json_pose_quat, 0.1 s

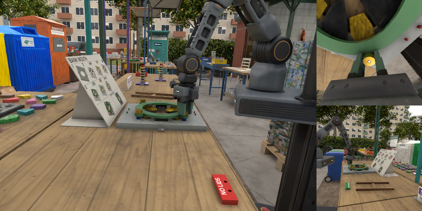R 371 205 64, 0 1 -100, -53 -85 -1, 27. Base. Camera 222 1007 302, 30 -92 -26, -95 -32 3
{"arm": {"position": [0.371, 0.205, 0.064], "rotation": [0.004, -0.961, 0.278, -0.001], "gripper": 0.027}, "base": [0.000, 0.000, 0.000]}

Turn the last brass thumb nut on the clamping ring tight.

{"arm": {"rotation": [0.003, -0.968, 0.249, -0.002], "gripper": 0.019}}
